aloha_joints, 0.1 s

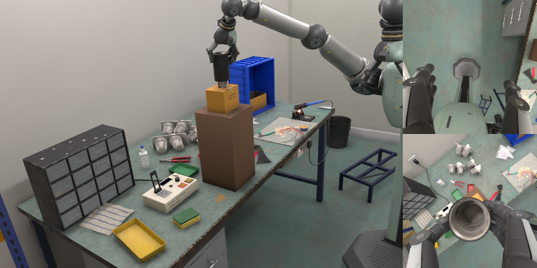R joints 137 18 130 25 15 100 -5, 541 -659 578, -15 -45 -88, -89 44 -8, 60, tips 0 -38 145, 23 32 146, 0 39 147, -23 35 147. L joints 162 -16 -142 66 -65 90 -114, 484 -29 517, 0 0 -100, 0 -100 0, 126, tips 0 76 145, 23 -74 147, 0 -74 147, -23 -74 147. Torso joints 658. Camera 1613 308 870, -63 -67 -40, -69 71 -10
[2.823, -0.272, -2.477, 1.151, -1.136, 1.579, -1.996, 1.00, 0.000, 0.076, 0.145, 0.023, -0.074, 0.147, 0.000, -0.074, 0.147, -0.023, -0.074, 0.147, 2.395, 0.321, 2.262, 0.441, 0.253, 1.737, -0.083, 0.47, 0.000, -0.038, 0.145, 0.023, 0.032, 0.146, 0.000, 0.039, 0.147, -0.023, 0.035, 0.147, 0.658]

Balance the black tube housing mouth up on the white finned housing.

[2.822, -0.273, -2.477, 1.150, -1.135, 1.579, -1.996, 1.00, 0.000, 0.076, 0.145, 0.023, -0.074, 0.147, 0.000, -0.074, 0.147, -0.023, -0.074, 0.147, 2.383, 0.335, 2.267, 0.406, 0.240, 1.755, -0.098, 0.36, 0.000, -0.023, 0.142, 0.023, 0.026, 0.145, 0.000, 0.029, 0.146, -0.023, 0.026, 0.145, 0.657]
